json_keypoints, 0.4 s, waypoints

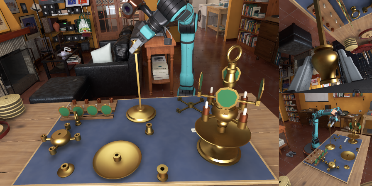R 702 -197 1202, -9 -71 -70, 99 -12 0, 45. Base. Camera 1446 58 1405, -83 -28 -47, -28 96 -8
{"arm": {"points": [712.2, -112.1, 1285.9, 669.6, -193.0, 1201.7, 734.0, -200.8, 1201.6]}, "base": [0.0, 0.0, 0.000]}

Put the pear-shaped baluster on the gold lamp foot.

{"arm": {"points": [713.1, -112.2, 1208.4, 675.5, -193.7, 1124.2, 730.0, -200.3, 1124.0]}, "base": [0.1, 0.0, 0.000]}
